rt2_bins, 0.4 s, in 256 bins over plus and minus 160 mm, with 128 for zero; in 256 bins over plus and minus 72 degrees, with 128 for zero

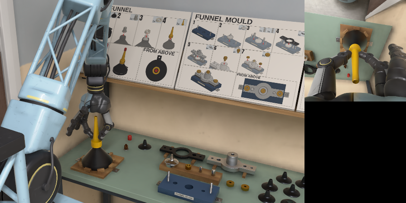R 656 240 960, 0 1 -100, -14 99 1, 16, tips 0 -21 175, 30 102 173, 0 18 177, -30 102 173. Camera -384 -530 1607, 83 42 -37, 46 -88 3

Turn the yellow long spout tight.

0 129 128 128 127 128 55 252 128 128 128 128 125 130 128 128 128 128 127 128
